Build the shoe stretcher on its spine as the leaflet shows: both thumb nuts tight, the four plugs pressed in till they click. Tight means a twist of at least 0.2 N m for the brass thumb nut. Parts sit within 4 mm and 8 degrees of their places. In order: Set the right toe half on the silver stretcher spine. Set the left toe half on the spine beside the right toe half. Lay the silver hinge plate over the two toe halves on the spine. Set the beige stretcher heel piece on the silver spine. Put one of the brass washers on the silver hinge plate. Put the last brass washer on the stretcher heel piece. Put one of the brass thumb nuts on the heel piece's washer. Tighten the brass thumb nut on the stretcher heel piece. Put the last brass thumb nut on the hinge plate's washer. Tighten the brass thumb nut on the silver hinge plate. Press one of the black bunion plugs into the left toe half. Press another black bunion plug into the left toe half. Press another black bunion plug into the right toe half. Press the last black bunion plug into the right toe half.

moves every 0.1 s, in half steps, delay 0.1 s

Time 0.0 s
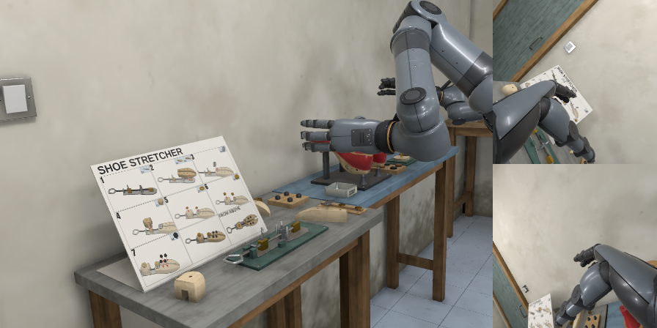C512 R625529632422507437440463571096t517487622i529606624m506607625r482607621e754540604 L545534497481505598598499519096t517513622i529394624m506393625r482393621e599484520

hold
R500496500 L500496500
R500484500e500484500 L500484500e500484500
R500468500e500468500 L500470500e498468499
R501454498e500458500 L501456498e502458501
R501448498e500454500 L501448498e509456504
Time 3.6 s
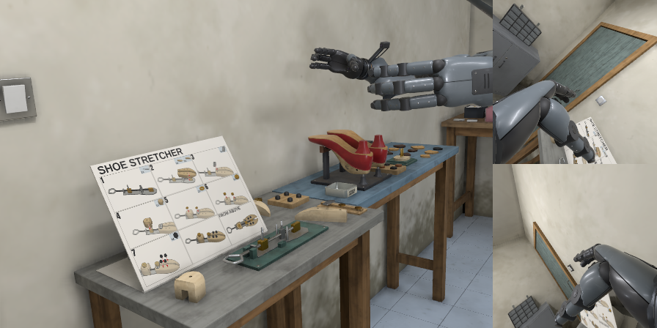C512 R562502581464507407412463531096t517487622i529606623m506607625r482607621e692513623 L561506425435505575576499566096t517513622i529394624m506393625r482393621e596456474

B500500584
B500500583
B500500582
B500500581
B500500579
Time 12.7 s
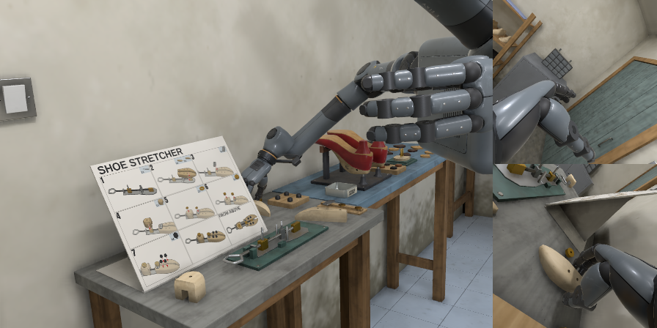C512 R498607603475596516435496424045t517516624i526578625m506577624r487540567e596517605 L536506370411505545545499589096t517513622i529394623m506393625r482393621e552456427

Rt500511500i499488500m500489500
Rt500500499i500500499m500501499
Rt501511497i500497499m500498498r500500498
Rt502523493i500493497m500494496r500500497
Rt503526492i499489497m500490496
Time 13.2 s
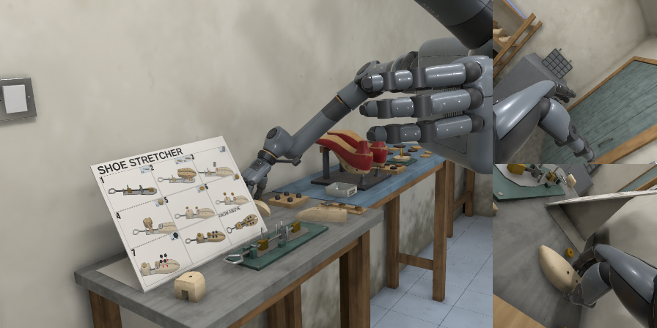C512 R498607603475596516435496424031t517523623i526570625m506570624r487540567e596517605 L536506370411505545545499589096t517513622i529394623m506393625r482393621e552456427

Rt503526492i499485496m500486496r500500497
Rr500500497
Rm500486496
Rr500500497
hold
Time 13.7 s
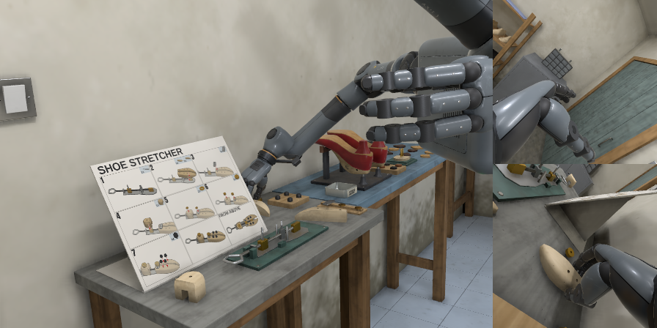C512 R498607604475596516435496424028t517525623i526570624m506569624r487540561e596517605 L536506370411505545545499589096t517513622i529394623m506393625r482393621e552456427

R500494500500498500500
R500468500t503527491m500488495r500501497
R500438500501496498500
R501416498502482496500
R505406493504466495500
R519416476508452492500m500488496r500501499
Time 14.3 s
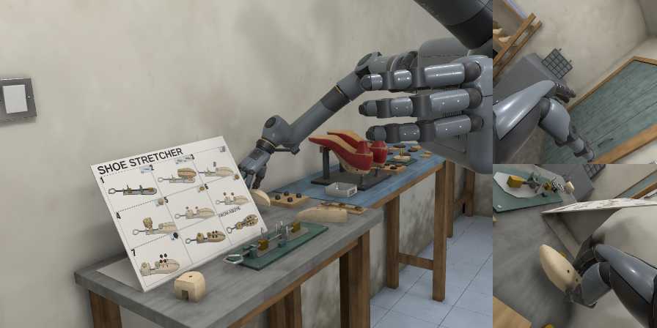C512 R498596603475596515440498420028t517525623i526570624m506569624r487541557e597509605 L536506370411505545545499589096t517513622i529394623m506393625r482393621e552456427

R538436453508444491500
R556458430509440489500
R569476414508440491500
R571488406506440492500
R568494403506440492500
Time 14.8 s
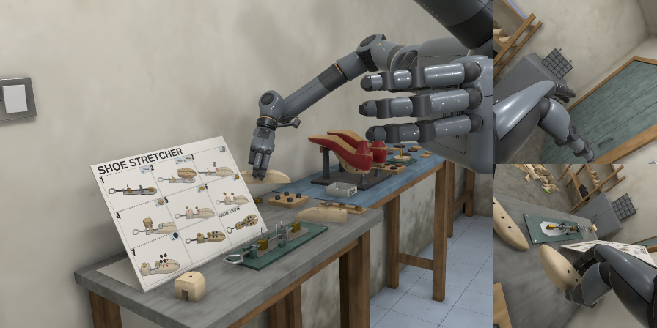C512 R509581589476596511487508401028t517525623i526570624m506569624r487542556e599495604 L536506370411505545545499589096t517513622i529394623m506393625r482393621e552456427

R557496403504440491500
R544500403499442491500
R525502413496450494500
R509504428494460493500
R498502449493472495500
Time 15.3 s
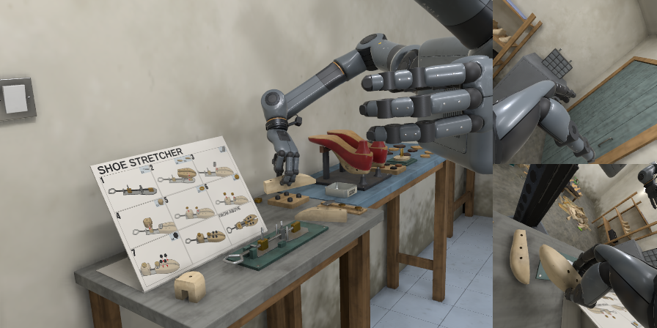C512 R523580563479598501540509409028t517525623i526570624m506569624r487542556e596498604 L536506370411505545545499589096t517513622i529394623m506393625r482393621e552456427

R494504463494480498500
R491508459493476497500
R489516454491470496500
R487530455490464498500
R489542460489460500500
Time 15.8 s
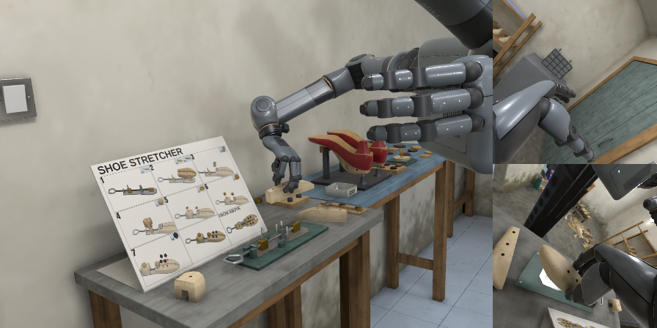C512 R521582550484598489562502422028t517525623i526570624m506569624r487542556e587512603 L536506370411505545545499589096t517513622i529394623m506393625r482393621e552456427

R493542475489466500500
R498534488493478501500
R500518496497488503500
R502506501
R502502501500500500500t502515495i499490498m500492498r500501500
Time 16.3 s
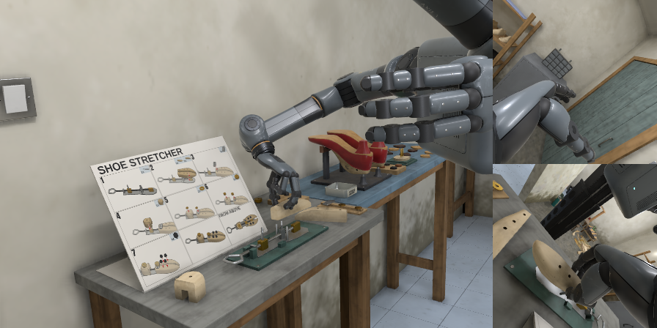C512 R520592544488597478580497441007t517539620i525562623m506562622r487542556e578523599 L536506370411505545545499589096t517513622i529394623m506393625r482393621e552456427

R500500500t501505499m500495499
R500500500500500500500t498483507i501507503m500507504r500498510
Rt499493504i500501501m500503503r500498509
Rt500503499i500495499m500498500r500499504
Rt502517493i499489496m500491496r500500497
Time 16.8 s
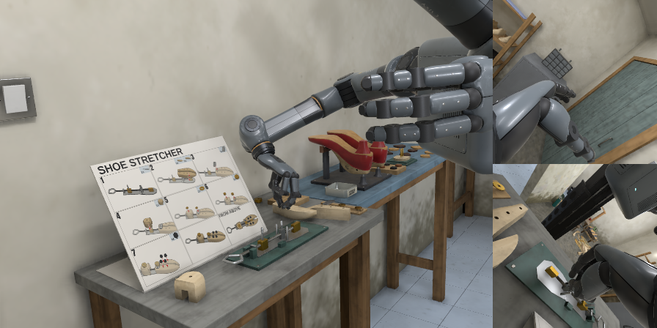C512 R520592544488597477581497441005t517539621i525561624m506560623r487540563e578523599 L536506370411505545545499589096t517513622i529394623m506393625r482393621e552456427

Rr500500497
R503500503502496501500t499483505i501508502m500509503r500499504
R511498509505486504500m500511504
R522496516508474506500i501508502
R533494525514462508500t500491502i500505501m500506502
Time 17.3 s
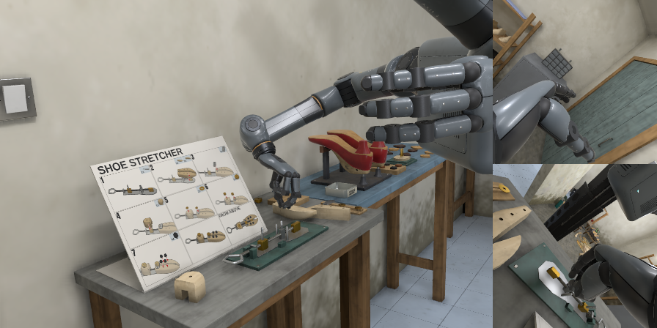C512 R521592545487597478583499445008t517536622i525561624m506561623r487540565e579522600 L536506370411505545545499589096t517513622i529394623m506393625r482393621e552456427

R541494531516454509500m500503500
R546494535518448510500t500496500i500504500m500504500
R547496538518442508500i500502500m500502500
R547496538519442506500t500496500i500504500m500504500
R549496538517442505500m500502500
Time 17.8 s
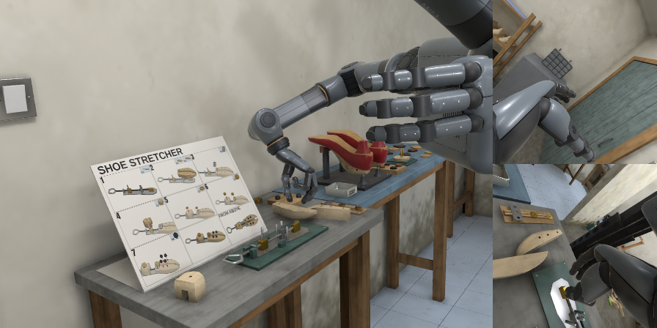C512 R532590554487598487599512487025t517526624i525568625m506568624r487540566e582515602 L536506370411505545545499589096t517513622i529394623m506393625r482393621e552456427

R549496538515442504500t500496500i500504500m500504500
R547498538513444501500m500502500
R542500533511450500500t500496500i500503500m500504500
R534500528509458499500m500502500
R525500522505468498500t500497500i500502500m500503500
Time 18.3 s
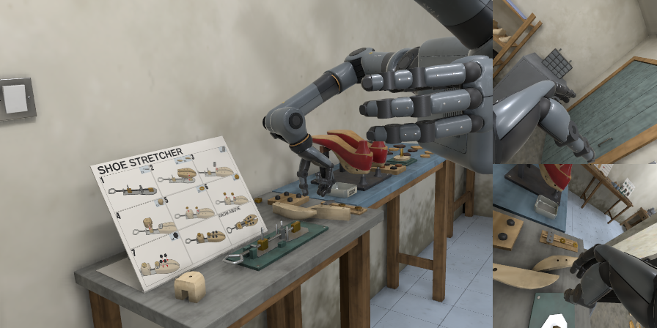C512 R545590565488599493590514541034t517522624i526572625m506572625r487540566e589505604 L536506370411505545545499589096t517513622i529394623m506393625r482393621e552456427

R519502517503474499500t500497500i500503500m500502500
R520502515503476499500i500502500
R523504518503470499500t500497500i500503500m500502500
R528506525503460499500m500502500
R532510527503454497500t500498500i500502500m500503500
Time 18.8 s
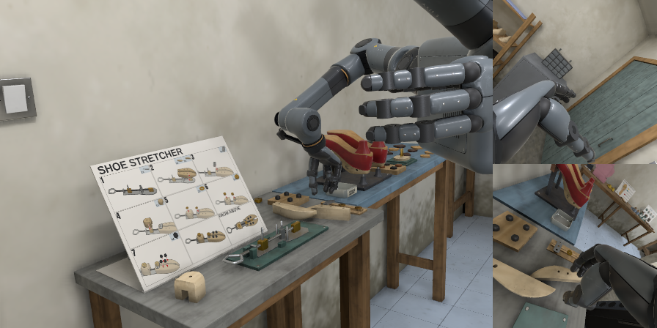C512 R551590570491599493575511565041t517518624i526575625m506575625r487540566e594498604 L536506370411505545545499589096t517513622i529394623m506393625r482393621e552456427

R529516523503452497500m500502500
R521518518503458499500i500501500
R510518511502468501500
R505514504500480500500
R502508501500490500500
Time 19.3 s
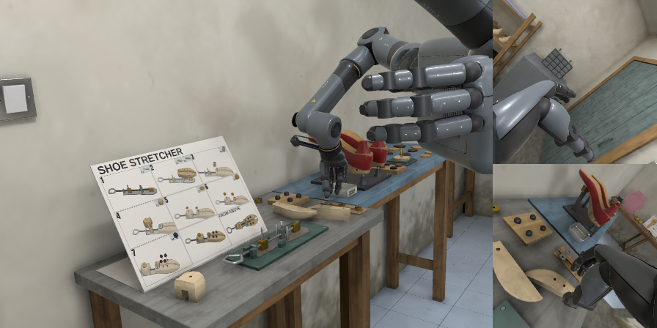C512 R557594575496600492544509589045t517516624i526578625m506578625r487540566e599492603 L536506370411505545545499589096t517513622i529394623m506393625r482393621e552456427

hold
hold
hold
hold
R499526497501500498500
R499550497500498496500
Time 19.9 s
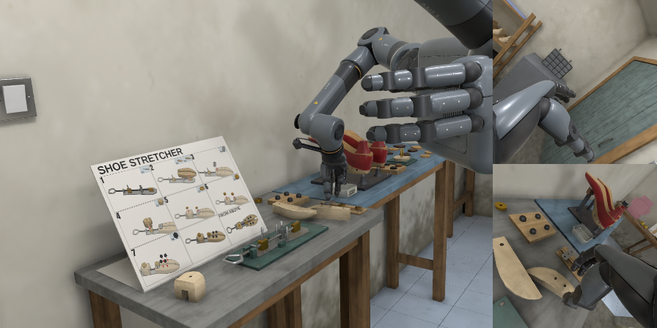C512 R558596575496600492540509591045t517516624i526578625m506578625r487540566e599492603 L536506370411505545545499589096t517513622i529394623m506393625r482393621e552456427

R501554498
R501546498501500498500
R501526498
hold
hold
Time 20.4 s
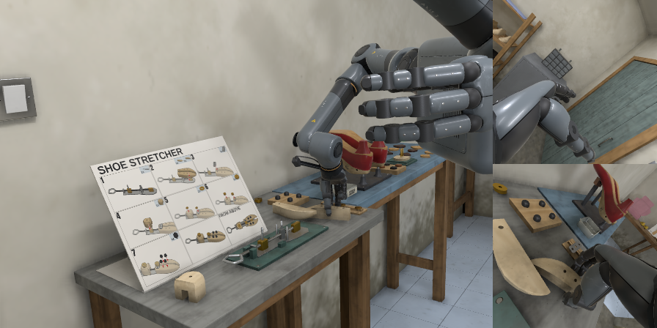C512 R558607575499600492539508592045t517516624i526578625m506578625r487540566e594503605 L536506370411505545545499589096t517513622i529394623m506393625r482393621e552456427

Rt500503500i500497500m500497500
Rt500509500i499491500m500491500
Rt500512500i499488500m500488500
Rt500508500i499491500m500491500
R500500500t501505499i500498499m500500499r500500499
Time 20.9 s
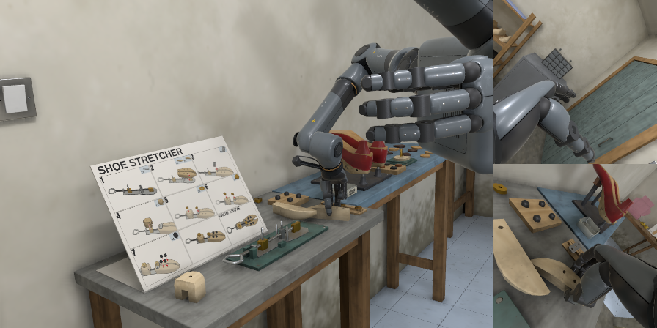C512 R558607575499600492539508592031t517523624i526571625m506569625r487540566e595503605 L536506370411505545545499589096t517513622i529394623m506393625r482393621e552456427

Rt502516495i500494497m500498497r500500497
Rt503526491i499488496m500493496
Rm500491496r500500497
Rt503524492i499482496m500487496r500500497
Rr500500497
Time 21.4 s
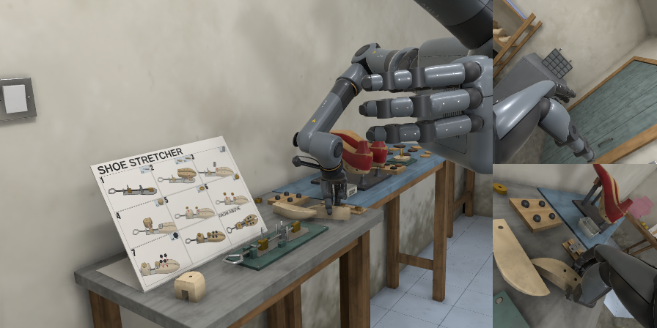C512 R558607575499600492539508592028t517527623i526573624m506569623r487540563e594503605 L536506370411505545545499589096t517513622i529394623m506393625r482393621e552456427

Rr500500497
Rt503525492m500489496r500500497
hold
R500494500
R500468500500502500500r500501498
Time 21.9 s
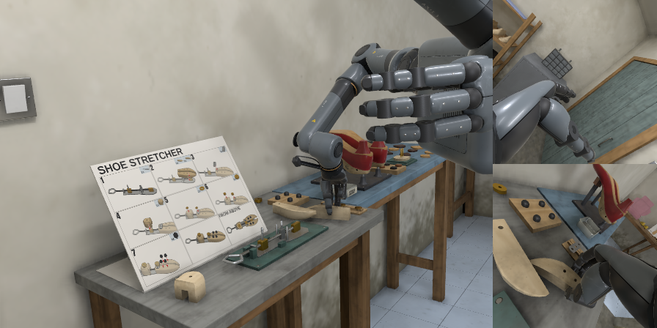C512 R558607575499600492539508592027t517526623i526571625m506568624r487540559e595503605 L536506370411505545545499589096t517513622i529394623m506393625r482393621e552456427

R500440500500508500500
R501426498502524501500
R500428496504542502500r500502499
R489442484504556502500
R480460472502562501500
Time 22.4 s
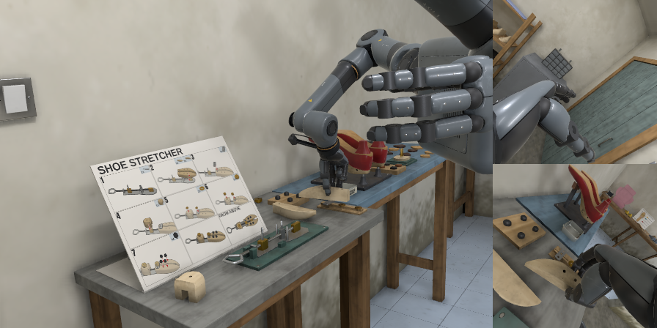C512 R557591574496600495560507580027t516526623i526571625m506568624r487542557e598493603 L536506370411505545545499589096t517513622i529394623m506393625r482393621e552456427

R474476465502558501500
R473484462501548503500
R479492469501536503500
R482496475501528503500
R483498473501526503500
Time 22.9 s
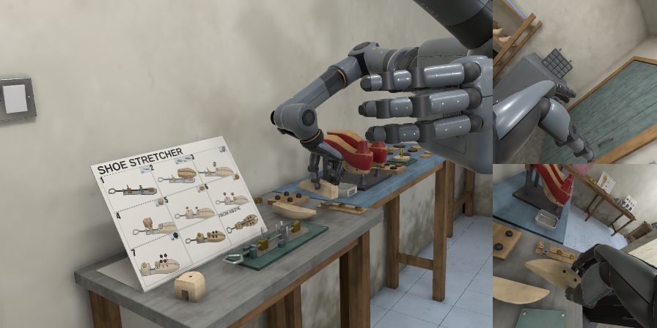C512 R551586566492600500589507546027t516526623i526571625m506568624r486543556e591502604 L536506370411505545545499589096t517513622i529394623m506393625r482393621e552456427

R479498469499530502500e474524495
R469498461499542502500
R463498449499554502500
R461498444499558502500
R460500446499558502500
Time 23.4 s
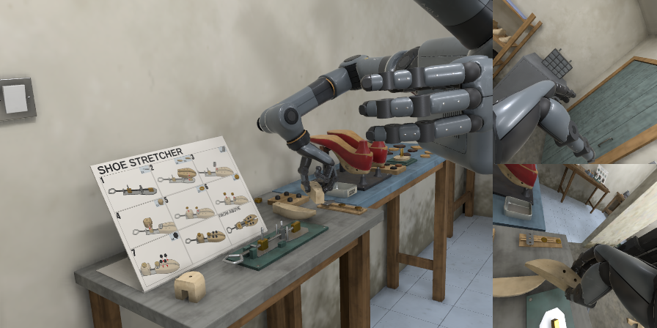C512 R543585555491600503599508508027t516526623i526571625m506568624r486543556e583511602 L536506370411505545545499589096t517513622i529394623m506393625r482393621e552456427

R467502455499548502500
R476502466498536499500
R481500472498528499500
R483502478499526502500
R481504472499532502500
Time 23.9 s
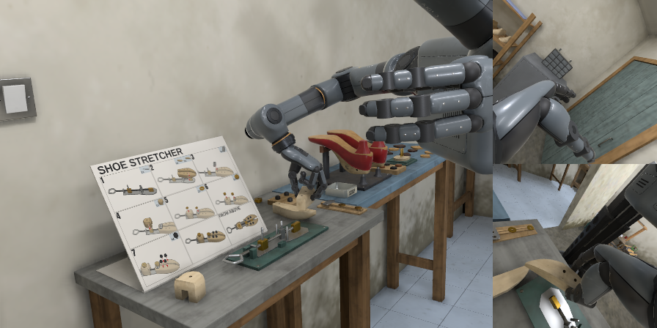C512 R535586545493600506595509470027t516526623i526571625m506568624r486543556e577519599 L536506370411505545545499589096t517513622i529394623m506393625r482393621e552456427

R476508466500540500500
R474514465498546499500
R476520470498548499500
R484520482500538500500
R493518491500526500500
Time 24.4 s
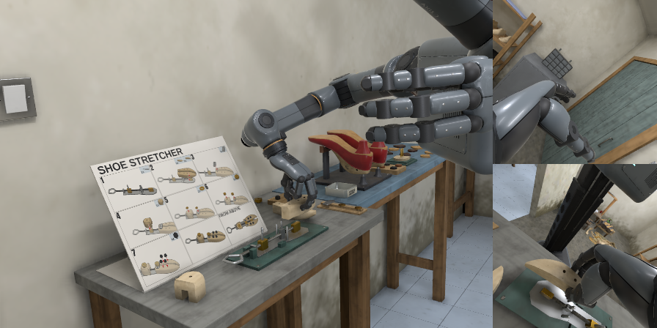C512 R529590536496600508576508435027t516526623i526571625m506568624r486543556e574523598 L536506370411505545545499589096t517513622i529394623m506393625r482393621e552456427

hold
R500502500499504502500
R500500500
hold
hold
hold
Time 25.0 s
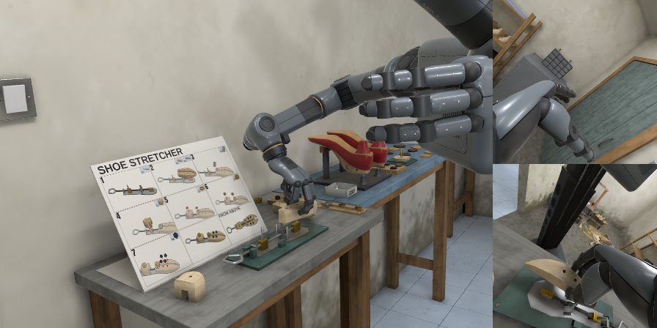C512 R528592536497600509570509429027t516526623i526571625m506568624r486543556e575524598 L536506370411505545545499589096t517513622i529394623m506393625r482393621e552456427

hold
R500500500499500497500
R497506503496502494500
R497510503494502493500
R499510502
R500510500
R500510500
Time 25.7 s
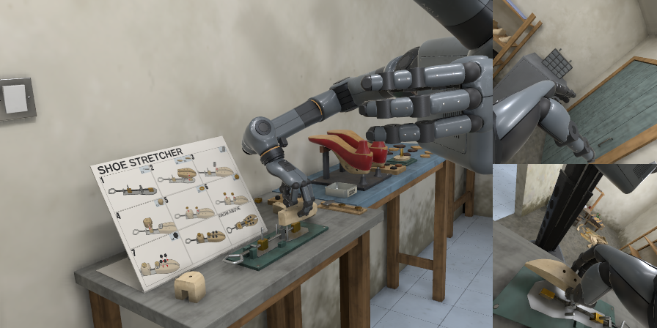C512 R528593536500600506569504428027t516526623i526571625m506568624r486543556e575526597 L536506370411505545545499589096t517513622i529394623m506393625r482393621e552456427

R501510498
R501510498
R500510500
R499512502
R500496500t505525492m500490497
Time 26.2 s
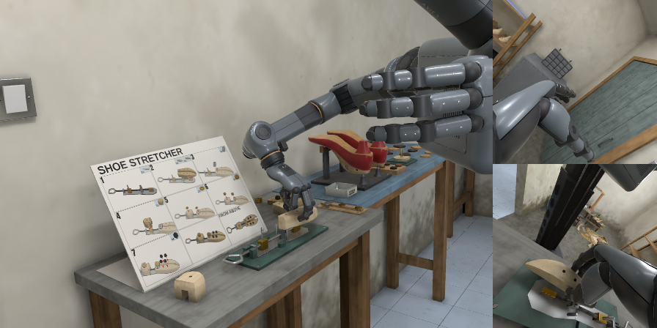C512 R528596536500600506569504428027t516526623i526571625m506568623r486543556e575528597 L536506370411505545545499589096t517513622i529394623m506393625r482393621e552456427

hold
hold
hold
hold
hold
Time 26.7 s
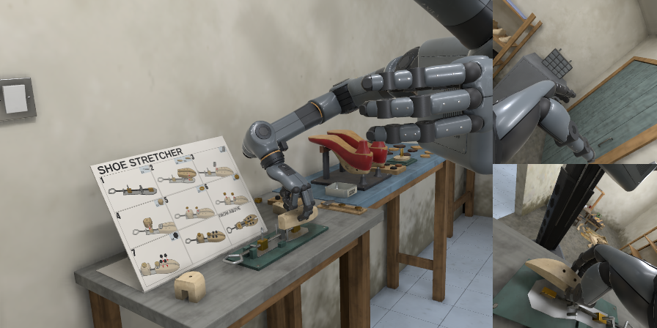C512 R528596536500600506570504428027t517526623i526571625m506568624r486543556e575527597 L536506370411505545545499589096t517513622i529394623m506393625r482393621e552456427

hold
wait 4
R500500500501500498500
R499504497501498498500
R499508497501496498500
R501510498t502525492
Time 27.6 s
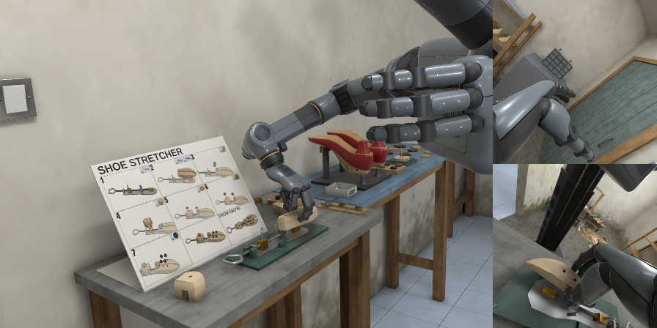C512 R528597536501600506570503429027t517526623i526571625m506568624r486543556e574528596 L536506370411505545545499589096t517513622i529394623m506393625r482393621e552456427

R501510498
R500510500
R500508500
R501508498
R501510498
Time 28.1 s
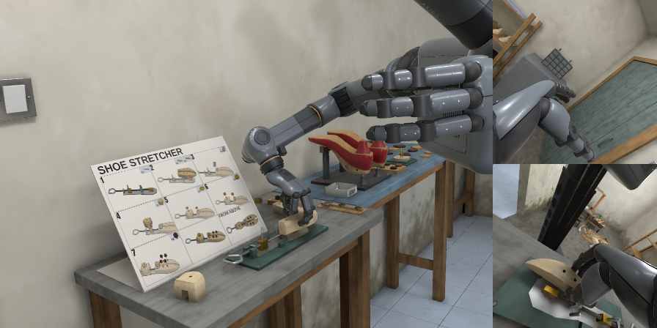C512 R528599536501600506571503429027t517526623i526571625m506568624r486543556e573529596 L536506370411505545545499589096t517513622i529394623m506393625r482393621e552456427

R500510500
R500510500
R501510498
R499510497
R499510497
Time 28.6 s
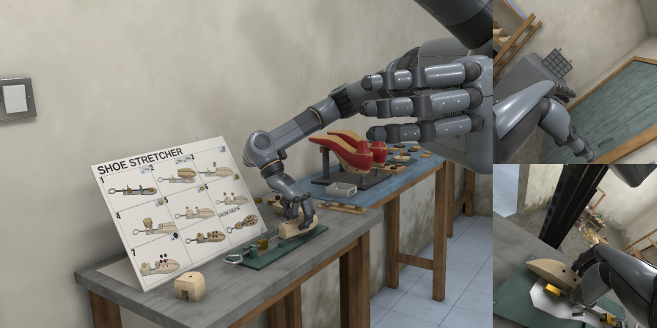C512 R528602536501600506571503429027t517526623i526571625m506568624r486543556e573531595 L536506370411505545545499589096t517513622i529394623m506393625r482393621e552456427

R500508500
hold
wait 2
Rt502520494i499486496m500492497
Rt501508498i500495499m500497499
Rt500499500i500501500m500501500
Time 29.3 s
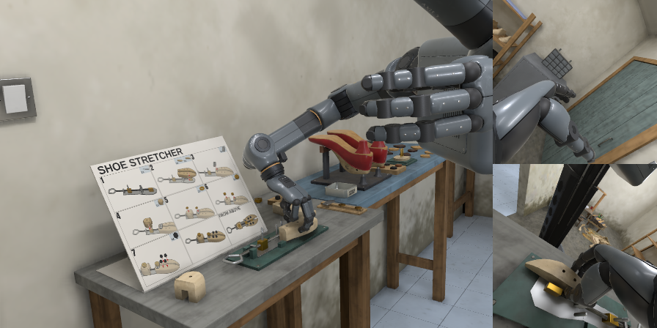C512 R528604536501600506571503429027t517526623i526571625m506568624r486543556e573531595 L536506370411505545545499589096t517513622i529394623m506393625r482393621e552456427

Rt500499500
Rt500499500i500502500m500502500
Rt500499500i500502500m500502500
Rt500499500i500502500m500502500
hold
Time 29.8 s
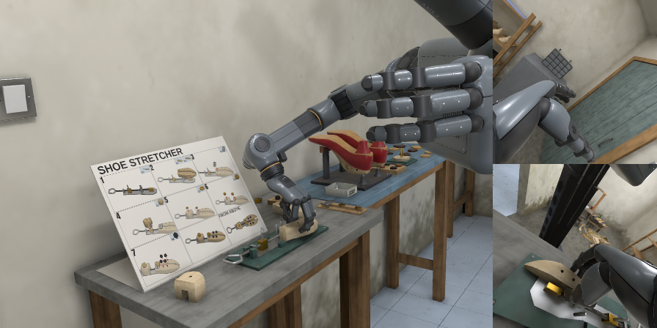C512 R528604536501600506571503429032t517523623i526574625m506570624r486543556e573531595 L536506370411505545545499589096t517513622i529394623m506393625r482393621e552456427

R500498500t500498500r500499502
R500486500i500498500m500501500r500498506
R500468500t500498500i500499500m500502500r500497507
R501454498501492503500r500498506
R503446499501484503500t500498501i500501500m500502501r500500505
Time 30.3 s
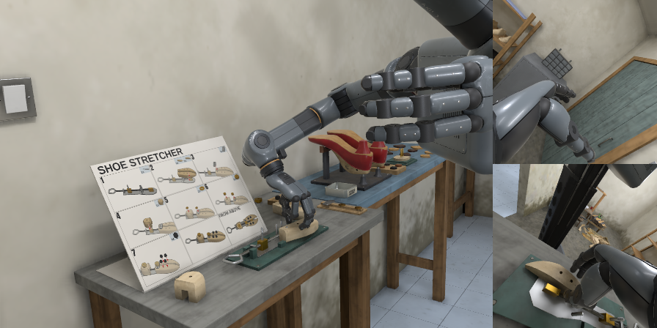C512 R528600536501600506571503430035t517521623i526574625m506572624r487541561e573530595 L536506370411505545545499589096t517513622i529394623m506393625r482393621e552456427

R501454503501482503500
R499468508501482503500t500498500i500502500m500503500
R497474527502476505500t500498500m500502500r500500501
R495476548504468506500t500499500m500501500
R496482555504466506500t500498500i500502500m500502500
